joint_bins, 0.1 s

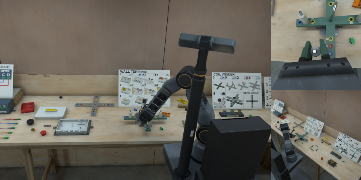R joints -55 22 129 -98 36 -40, 397 295 117, 74 5 -67, 6 -100 -1, 25. Torso joints 499. Base. Camera -862 573 978, 88 -16 -45, -17 -99 4

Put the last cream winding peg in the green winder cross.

131 127 131 121 127 133 39 128 128 128 128
